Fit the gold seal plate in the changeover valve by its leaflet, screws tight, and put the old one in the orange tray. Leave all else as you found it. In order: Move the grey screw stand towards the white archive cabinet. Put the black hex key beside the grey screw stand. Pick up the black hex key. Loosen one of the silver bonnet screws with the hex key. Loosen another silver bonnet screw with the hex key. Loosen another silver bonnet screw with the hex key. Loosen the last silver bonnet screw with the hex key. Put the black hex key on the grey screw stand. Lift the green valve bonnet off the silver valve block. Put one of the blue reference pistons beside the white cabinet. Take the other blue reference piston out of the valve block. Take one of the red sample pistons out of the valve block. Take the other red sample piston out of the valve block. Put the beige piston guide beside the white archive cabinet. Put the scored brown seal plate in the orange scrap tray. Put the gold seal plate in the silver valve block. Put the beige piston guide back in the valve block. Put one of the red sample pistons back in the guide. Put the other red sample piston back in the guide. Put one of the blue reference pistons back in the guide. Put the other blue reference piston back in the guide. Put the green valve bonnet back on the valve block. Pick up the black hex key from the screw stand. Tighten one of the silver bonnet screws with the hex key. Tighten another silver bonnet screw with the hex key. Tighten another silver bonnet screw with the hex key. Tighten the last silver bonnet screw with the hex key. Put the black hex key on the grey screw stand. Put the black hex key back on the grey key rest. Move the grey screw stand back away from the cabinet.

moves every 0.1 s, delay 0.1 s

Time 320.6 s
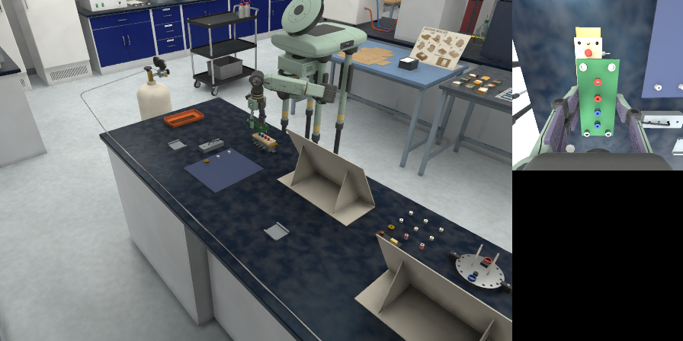C534 R504728693499600500423499436056e593686698

R515515493e514505508
R505515498
R500511500
R500507500
R500502500
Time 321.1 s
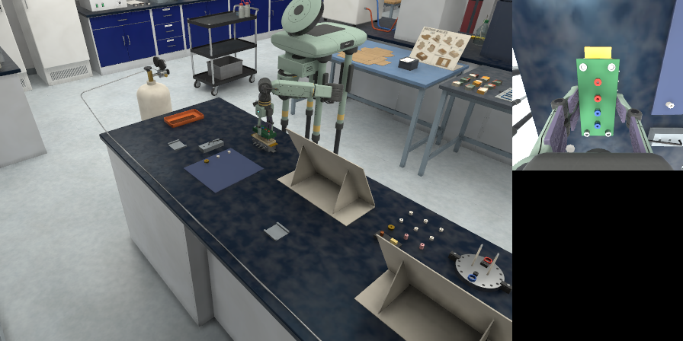C534 R512736690500600500423500436056e601688702

hold
hold
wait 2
R500500500
R499502500
R499503500
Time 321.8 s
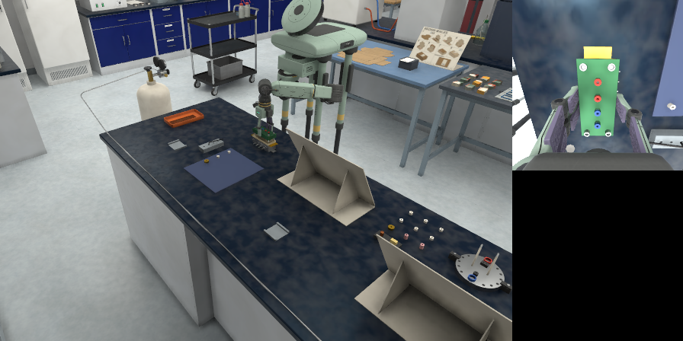C534 R512737690500600500423500436056e601689702

R500504500
R500504500
R500503500
R500503500
R501503500
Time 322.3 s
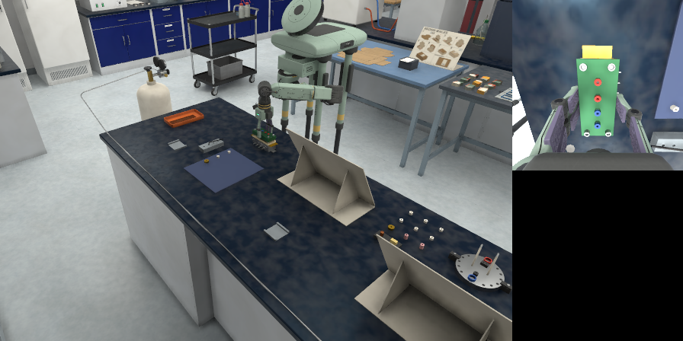C534 R511740690500600500423500436056e601690701

R501503500
R500504500
hold
R500500500
hold
